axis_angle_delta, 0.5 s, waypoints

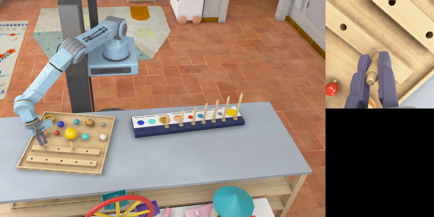R -314 -584 65, 26 -33 -91, -78 -62 0, 11. Camera 27 -1695 1199, 15 75 -65, 99 -15 5

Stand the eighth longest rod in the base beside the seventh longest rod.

position: 0.5 0.1 2.6; rotation: -0.07 -0.04 1.00 0.2; gripper: 0.0
